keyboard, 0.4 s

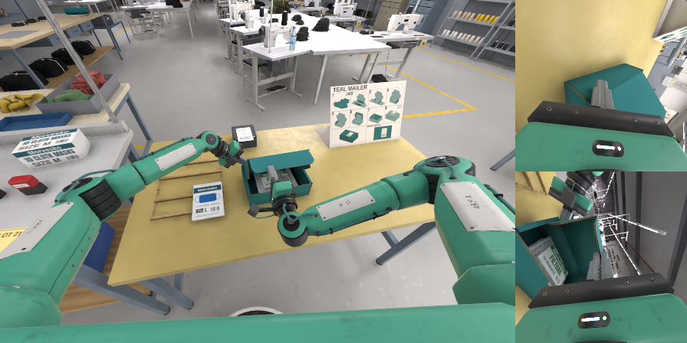R 43 439 421, -22 -2 97, 0 -100 -2, 3. L -38 566 585, 74 66 12, 65 -75 12, 0. Base. Camera 635, 0 72 69, 100 0 0

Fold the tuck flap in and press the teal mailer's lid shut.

R> d1 f12 s2 z3
